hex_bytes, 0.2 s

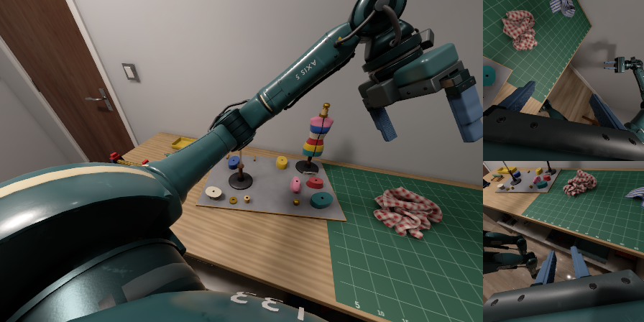R 621 321 -202, -24 65 73, 95 0 31, 29. L 310 129 249, 53 76 -39, 7 -49 -87, 105. Base. Head 42 37. Camera 525, 0 60 80, 100 0 0

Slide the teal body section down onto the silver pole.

800800800800800800BC67F67F890090E77869C0BA800800800800800
